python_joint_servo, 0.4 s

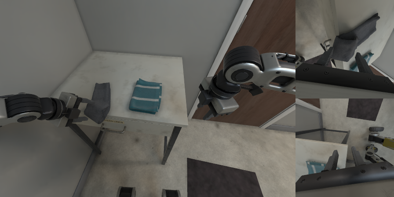R joints 82 54 -87 127 77 -89 150, 373 -185 237, 14 -2 -99, -97 -22 -13, 40. L joints 85 85 -114 129 46 -35 128, 397 274 175, 55 -27 -79, 71 -35 61, 66. Torso joints 409. Base. Head 3 49. Camera 117 4 585, 66 3 -75, 5 -100 0
right.servo_j([1.437, 0.940, -1.513, 2.209, 1.344, -1.551, 2.619])
right.gripper.move(0.040)
left.servo_j([1.476, 1.475, -1.994, 2.254, 0.804, -0.606, 2.236])
left.gripper.move(0.066)
torso.move(0.409)
base.move(0.000, 0.000, 0.000)
head.move(0.051, 0.851)

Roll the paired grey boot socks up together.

right.servo_j([1.432, 0.940, -1.517, 2.209, 1.336, -1.548, 2.621])
left.servo_j([1.368, 1.373, -2.004, 2.158, 0.564, -0.513, 2.440])
torso.move(0.411)
